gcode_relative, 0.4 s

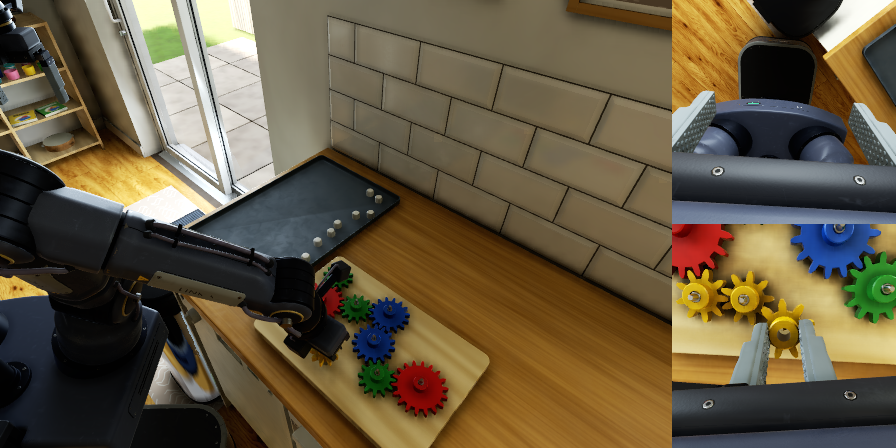R 2 -579 992, 21 -16 -96, -59 -80 0, 24. L 377 -16 1287, 0 0 -100, 0 -100 0, 110. Base. Camera -381 -611 1627, 74 1 -67, -1 -100 -2

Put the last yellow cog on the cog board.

T1 G91 G1 X0.1 Y-0.4 Z-12.5 A0.0 B0.0 C0.0 S0.3
